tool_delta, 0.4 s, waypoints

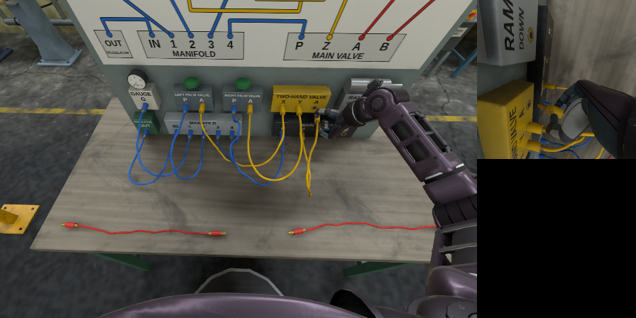R 226 458 452, -74 33 58, 29 94 -17, 4, tips 14 26 90, 15 47 94, 6 38 52, -9 37 46, -19 35 42. Base. Head 2 56. Camera 1445, 0 83 56, 100 0 0

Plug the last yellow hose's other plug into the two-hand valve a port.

R514496516500500500496t501511495i504482488m500500500r500500500l501501499 B500500500
